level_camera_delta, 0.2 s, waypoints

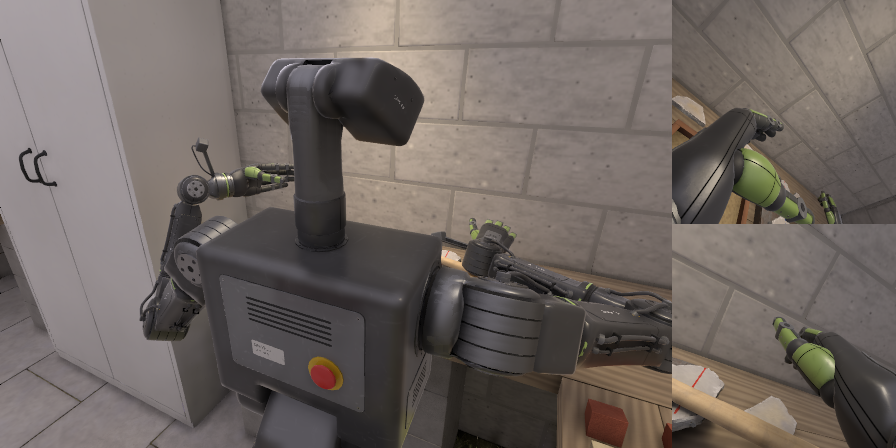R 364 480 893, 19 77 61, 52 -60 61, 0, tips 65 96 79, 24 81 105, 5 85 111, -13 79 107, -31 68 92. L -131 280 943, 99 0 -11, -11 -6 -99, 96, tips 15 12 123, 21 -106 124, 4 -106 125, -13 -107 122, -28 -104 102. Base. Camera 603, -1 41 91, 100 2 0

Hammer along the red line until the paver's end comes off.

R501513501500498500500t500500500i500500500m500500500r500499499l500500500 L500500500500500500500 B500500500
